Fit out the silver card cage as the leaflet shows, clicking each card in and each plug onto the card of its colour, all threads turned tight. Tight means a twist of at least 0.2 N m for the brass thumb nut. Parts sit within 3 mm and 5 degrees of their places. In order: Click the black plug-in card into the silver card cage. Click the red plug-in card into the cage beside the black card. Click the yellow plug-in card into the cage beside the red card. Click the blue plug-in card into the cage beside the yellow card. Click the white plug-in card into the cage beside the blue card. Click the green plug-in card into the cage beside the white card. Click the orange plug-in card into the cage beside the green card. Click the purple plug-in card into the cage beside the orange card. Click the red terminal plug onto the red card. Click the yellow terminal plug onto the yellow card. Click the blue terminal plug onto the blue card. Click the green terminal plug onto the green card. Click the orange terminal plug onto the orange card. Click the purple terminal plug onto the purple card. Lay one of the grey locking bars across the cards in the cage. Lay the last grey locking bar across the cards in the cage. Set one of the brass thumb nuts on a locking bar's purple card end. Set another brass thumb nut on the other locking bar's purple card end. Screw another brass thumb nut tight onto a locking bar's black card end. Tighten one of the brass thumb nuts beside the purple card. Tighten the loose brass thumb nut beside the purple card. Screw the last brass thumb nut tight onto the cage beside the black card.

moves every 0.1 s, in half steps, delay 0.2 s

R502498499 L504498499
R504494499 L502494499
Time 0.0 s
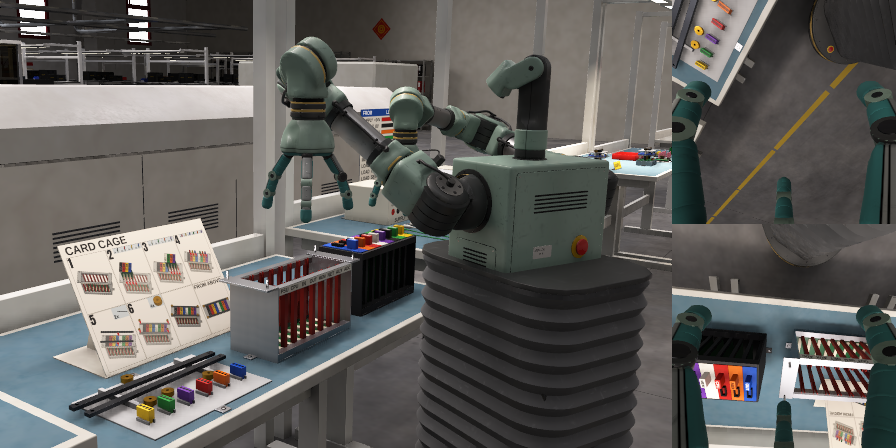C511 R546573688500600500415500448142t500418647i571541647m429541647e602531726 L494552559500600500585500553142t500582647i571459647m429459647e490501627

R504482499e500486500 L502482499e499488504
R504466499e500470500 L502466499e499472504
R502450499e498454499 L504448499e500456506
R502440499e499444498 L504438499e503450505
R502438499e499444498 L504438499e503448505
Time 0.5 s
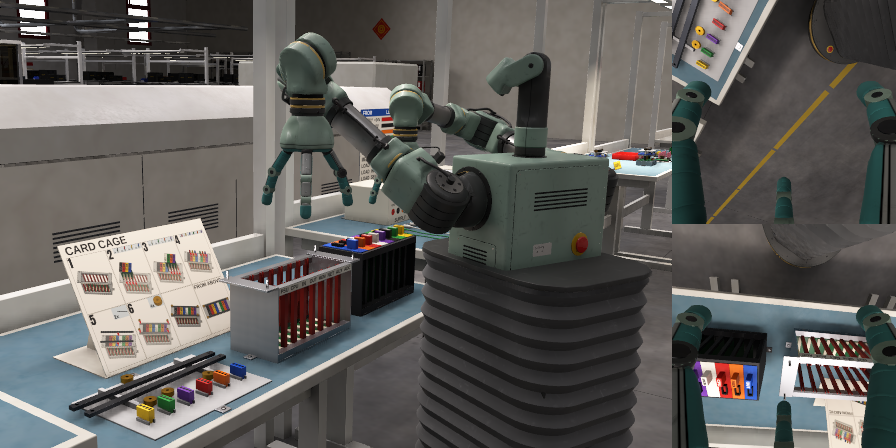C511 R546568688500600500415500448142t500418647i571541647m429541647e603526726 L494547559500600500585500553142t500582647i571459647m429459647e490497627

R504442499e501446498 L504442499e501450504
R504448499e500452500 L502448499e498454506
R504450499e500452500 L502448499e498456506
R502452501e498454499 L502452499e498458506
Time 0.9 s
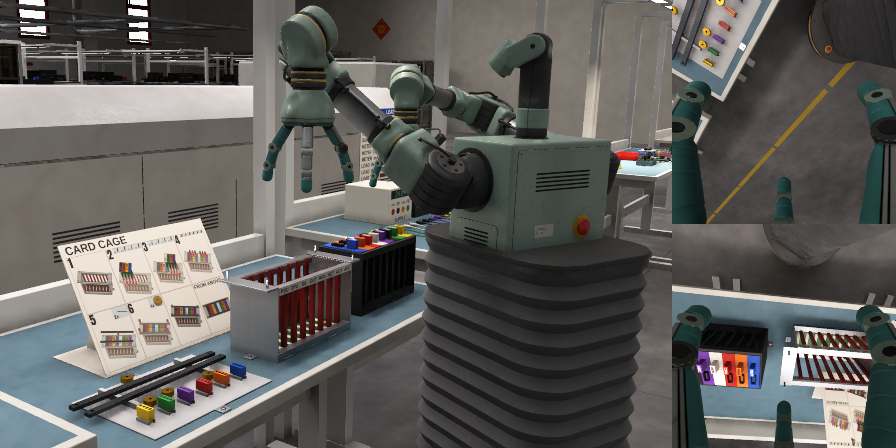C511 R546557688500600500415500448142t500418647i571541647m429541647e603516726 L494536559500600500585500553142t500582647i571459647m429459647e491486627

R502452499e498456499 L504454499e498458506
R502452499e498456499 L504452499e498458506
R504454499e499456502 L504454499e496458505
R504464499e499462504 L504462499e492464506
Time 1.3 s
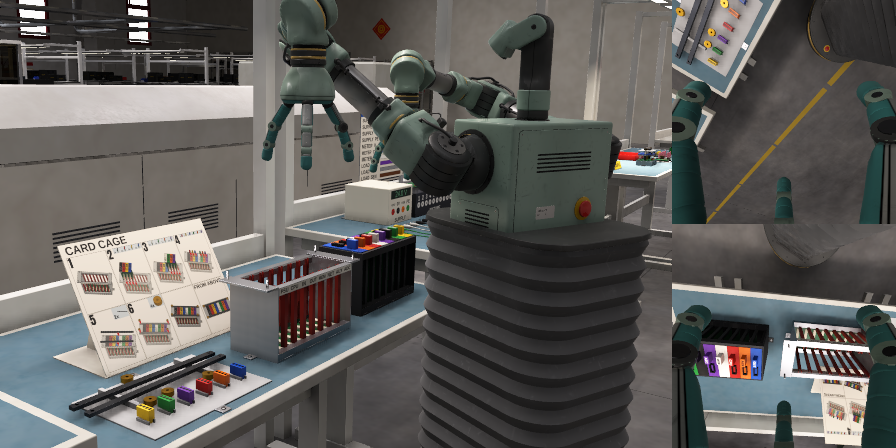C511 R546550688500600500415500448142t500418647i571541647m429541647e603507726 L494529559500600500585500553142t500582647i571459647m429459647e491478627

R504478499 L504478499e492478506
hold
hold
hold
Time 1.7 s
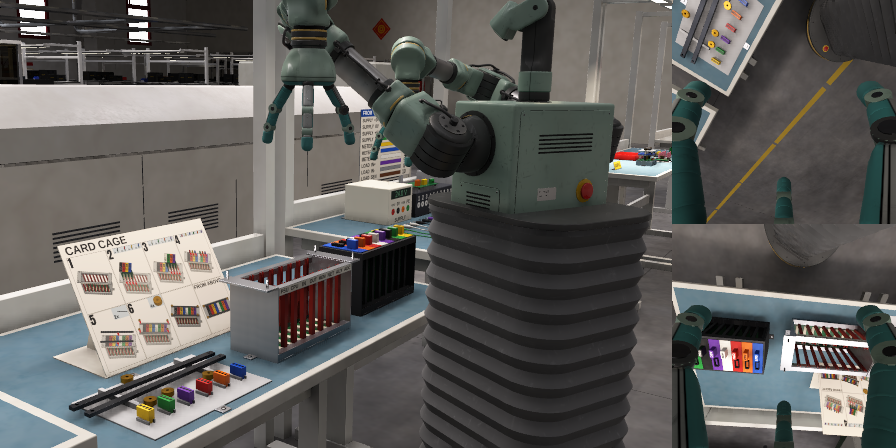C511 R546544688500600500415500448142t500418647i571541647m429541647e602502726 L494523559500600500585500553142t500582647i571459647m429459647e490472627

hold
hold
R537508529t500502500i498499500m502499500 Lt500497500i498501500m502501500
R568522561t500511500i491495500m509495500 Lt500489500i490506500m510506500
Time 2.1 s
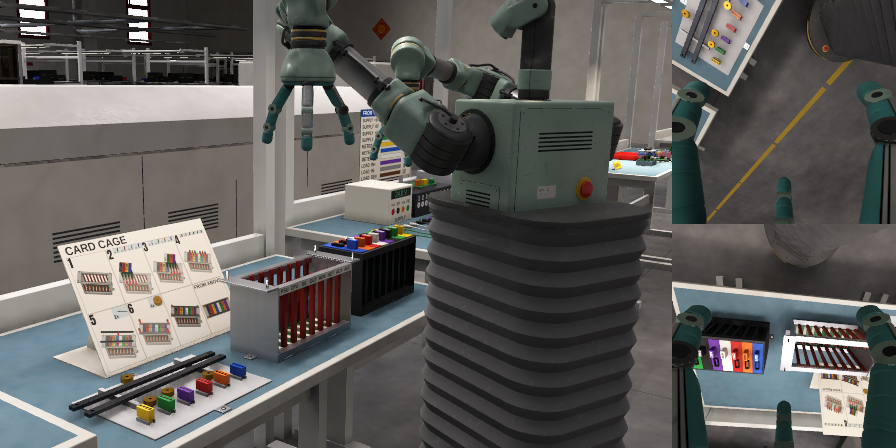C511 R546544688500600500415500448142t500418647i571541647m429541647e603502726 L494523559500600500585500553142t500582647i571459647m429459647e490472627

R593532584t500512500i490494500m510494500 Lt500488500i490506500m510506500
R598532588t500510500i491495500m509495500 Lt500490500i490506500m510506500
R596532587t500507499i491495499m509495499 Lt500493500i491505500m509505500
R594530585t500506500i491495500m509495500 Lt500494500i490506500m510506500
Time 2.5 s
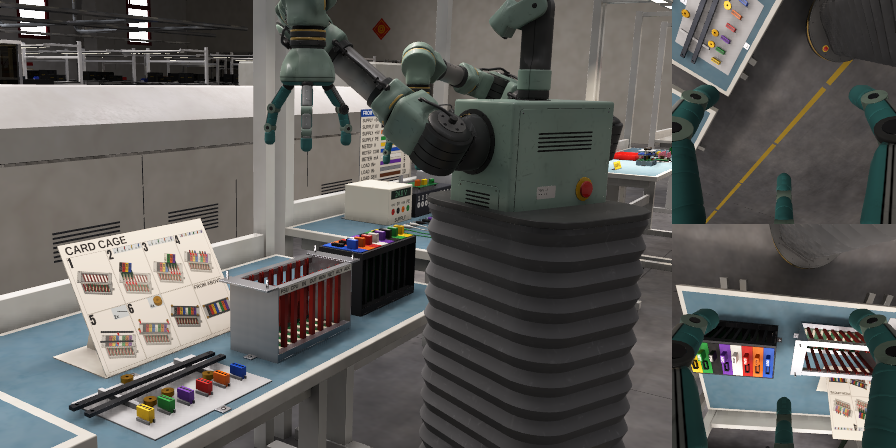C511 R558548699500600500415500448126t500429647i562536647m438536647e619507736 L494523559500600500585500553126t500571647i562465647m438465647e490472627

R591530582t500505500i491495500m509495500 Lt500495500i490505500m510505500
R591530582t500506500i490494500m510494500 Lt500494500i491505500m509505500
R593532584t500507500i490494500m510494500 Lt500493500i490506500m510506500
R594532587t500508500i490494500m510494500 Lt500492500i490506500m510506500
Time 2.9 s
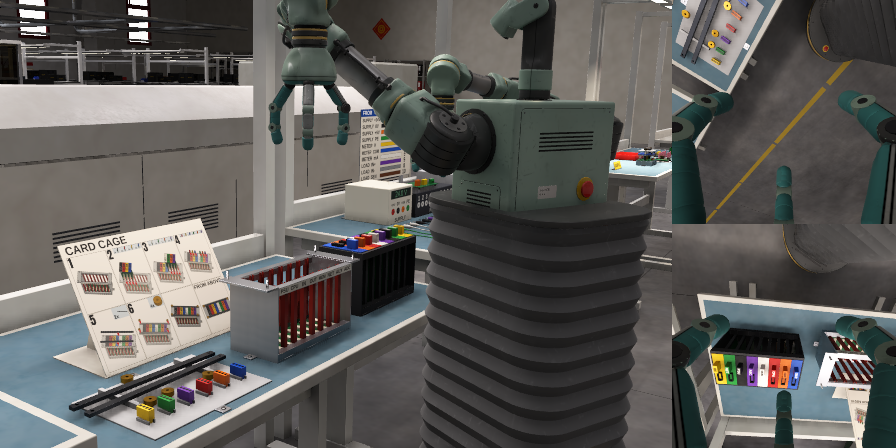C511 R575555715500600500415500448106t500436647i552530647m448530647e641511741 L494523559500600500585500553104t500563647i551471647m449471647e490472627

R594532587t500508500i490494500m510494500 Lt500492500i490506500m510506500
R594532585t500508500i490494500m510494500 Lt500492500i490506500m510506500
R593532584t500508500i490494500m510494500 Lt500492500i490506500m510506500
R593532584t500508500i489494500m511494500 Lt500492500i489506500m511506500
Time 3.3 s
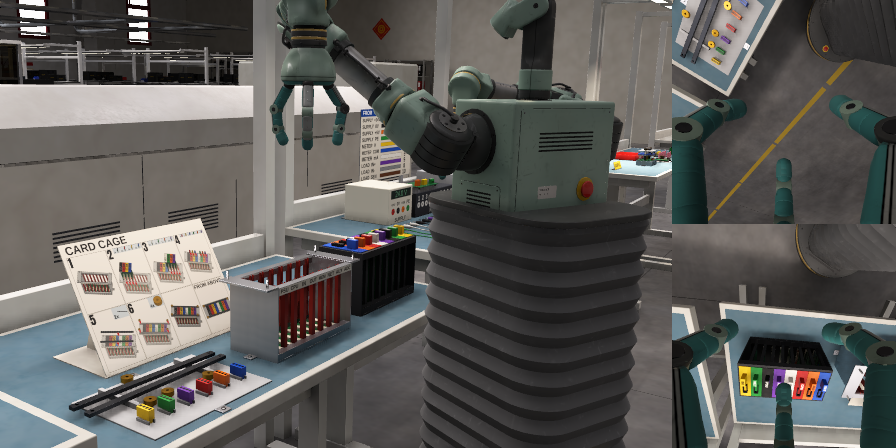C511 R594562733500600500415500448078t500447647i538522647m462522647e663515741 L494523559500600500585500553078t500553647i538478647m462478647e490472627

R593530584502500501500t500511500i489494500m511494500 L501498498t500489500i489506500m511506500
R593530584t500512500i489494500m511494500 Lt500488500i490506500m510506500
R593532584t500512500i495497500m505497500 Lt500488500i495503500m505503500
R591532584t500512500i495497500m505497500 Lt500487500i496503500m504502500
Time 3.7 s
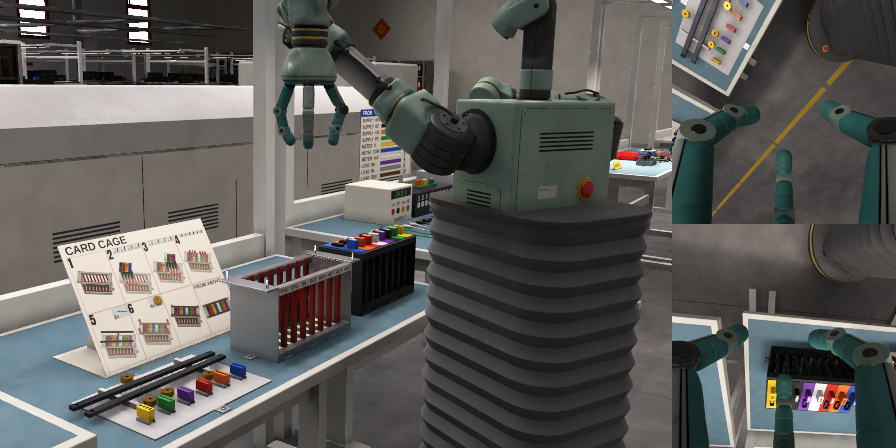C511 R609568747500600500415500448055t500457647i528516647m472516647e680518737 L494523559500600500585500553055t500543647i527484647m473484647e490472627

R593532584t500513500i496498500m504498500 Lt500493499i498501499m502501499
R586528578t500504499i493496498m507496498 Lt500488496i484510493m517510493
R560520552t500518492i475486486m525486486 Lt500496500i499500500m501501500
Rt500504499i496497498m504497498 Lt500491498i490506496m510506496
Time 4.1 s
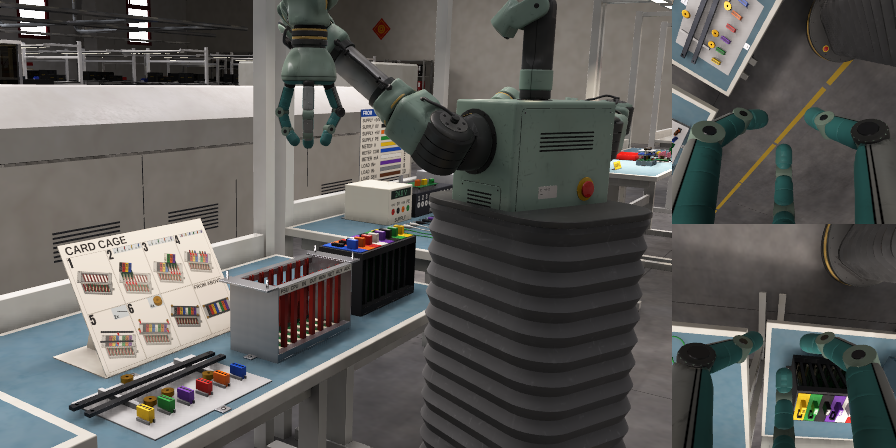C511 R628575765500600500415499448033t500473647i520512647m480512647e690521732 L494523559500600500585500553033t500528646i520489646m480488646e490472627

R505498504t500515495i485491492m515491492 Lt500482493i482510489m518510489
Rt500495504i513507506m487507506 Lt500501501i505497502m494497502
Ri511507505m489507505
hold
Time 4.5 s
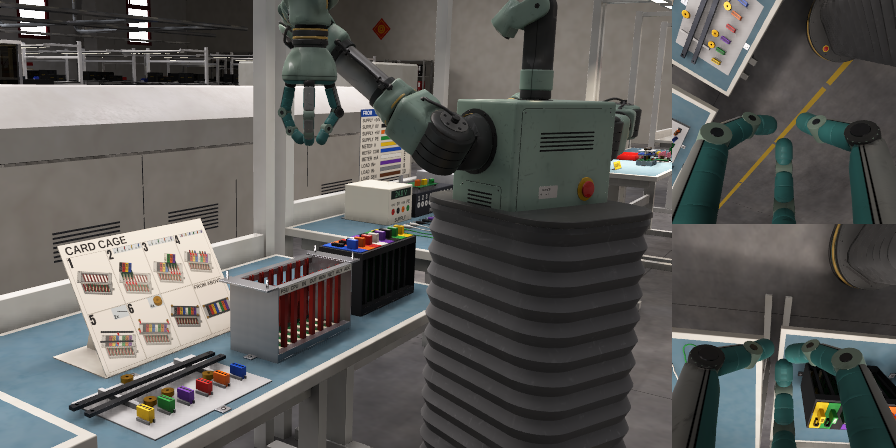C511 R631576769500600500415500448006t500484643i507504641m493504641e692522732 L494523559500600500585500553004t500514642i507496640m493496640e490472627

hold
R501496496 L503496497
R500494494 L504496495
hold
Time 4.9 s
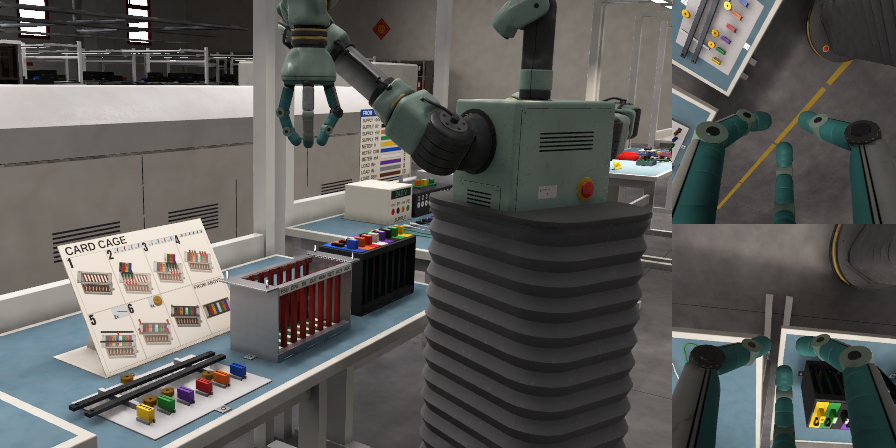C511 R631576769500600500415500448030t500477646i519512646m480512646e692521732 L494523559500600500585500553033t500525647i521488647m479488647e490472627

hold
hold
hold
hold
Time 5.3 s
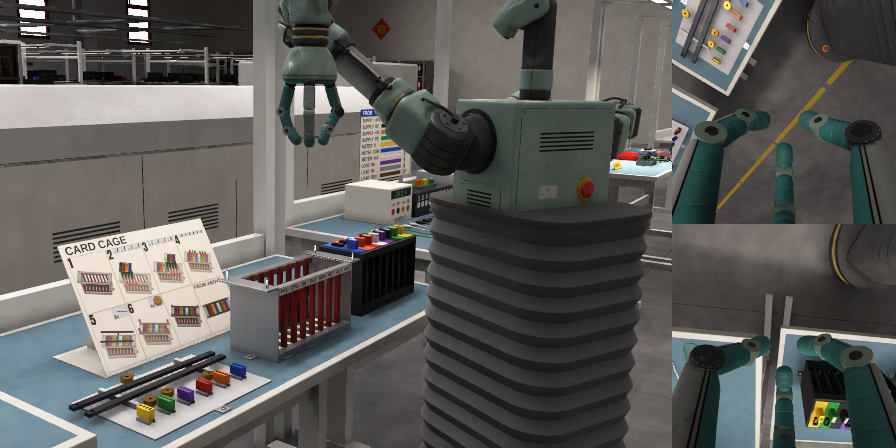C511 R631576768500600500415500448030t500477647i520512646m480512646e692521732 L494523559500600500585500553034t500525647i521488647m478488647e490472627

L503498497
L506496493500498500500
L511496491502494501500
L516494486502490499500
L523492484502486499500e490504485
L531490480501484498500e487506480
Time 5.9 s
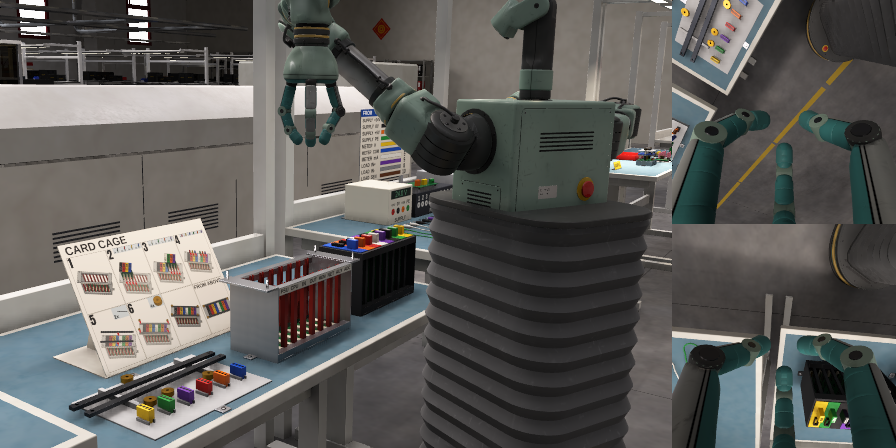C511 R631576768500600500415500448030t500477647i520512646m480512646e692521732 L496522558500600501583500555034t500525647i521488647m478488647e490471625

L537490479503480497500e486506475
L544490477503476497500e486502467
L550488477504472495500e484504462
L555488476504470495500e483504458
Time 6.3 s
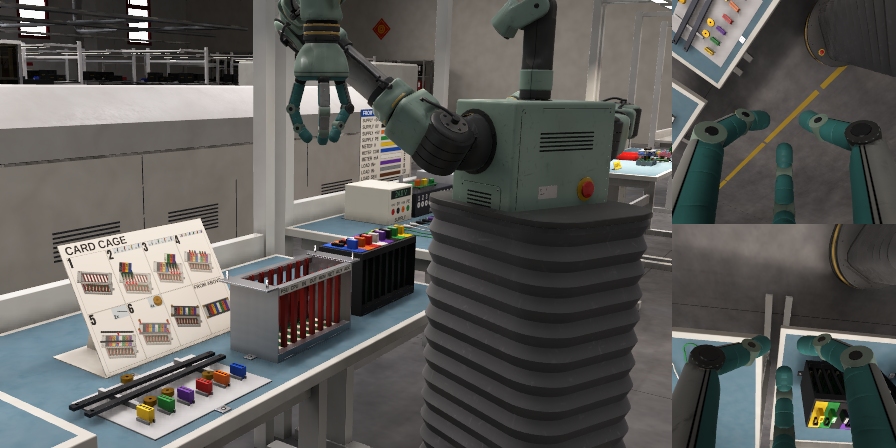C511 R631576768500600500415500448030t500477647i520512646m480512646e692521732 L501521555501600502577498564034t500525647i521488647m478488647e487472619

L558488477505466495500e483506451
L564488481505464495500e482506447
L567486484506460493500e481510443
L570486489505458491500e482512439
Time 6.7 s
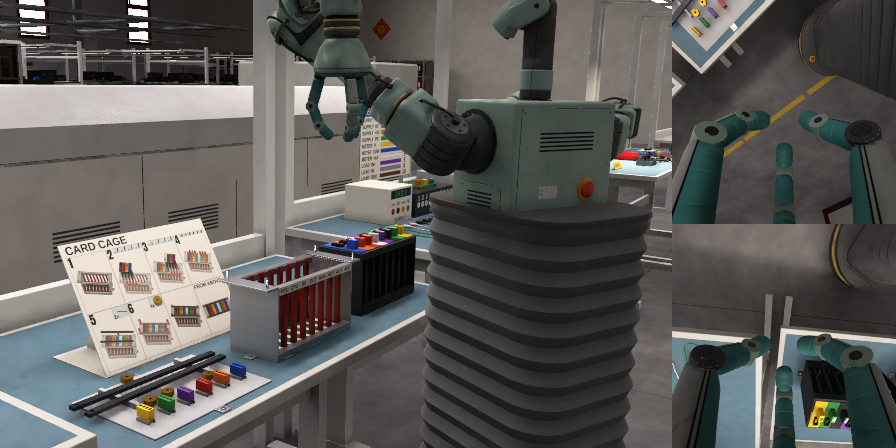C511 R631576768500600500415500448030t500477647i520512646m480512646e692522732 L513519551503600506560494580034t500525647i521488647m478488647e484472610

L571486493505454491500e481518434
L569486499505452489500e482520431
L565486504505448489500e481524426
L562486509506446487500e484528425
